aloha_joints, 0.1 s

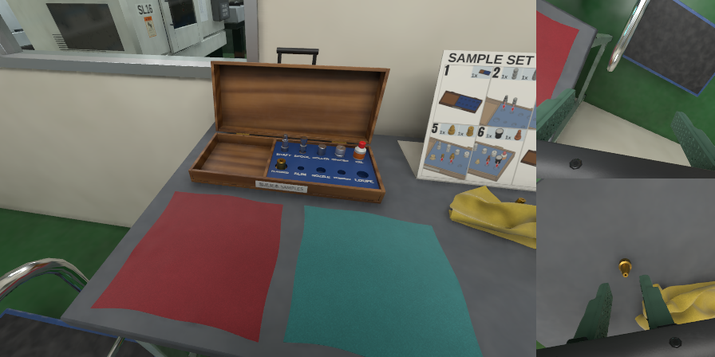R joints 136 106 -77 121 -85 107 -135, 323 -542 104, 10 -6 -99, 51 86 0, 33. L joints 15 127 40 96 126 -99 29, 461 381 249, 0 0 -100, 0 100 0, 110. Torso joints 262. Base. Head -5 40. Camera 242 -8 372, 76 -7 -64, -9 -100 0
[0.270, 2.222, 0.699, 1.681, 2.208, -1.720, 0.501, 1.00, 2.380, 1.857, -1.337, 2.111, -1.488, 1.868, -2.351, 0.30, 0.262, 0.000, 0.000, 0.000, -0.087, 0.698]

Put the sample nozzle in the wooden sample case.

[0.271, 2.223, 0.700, 1.680, 2.209, -1.722, 0.501, 1.00, 2.353, 1.863, -1.319, 2.110, -1.487, 1.858, -2.357, 0.30, 0.261, 0.000, 0.000, 0.000, -0.084, 0.697]
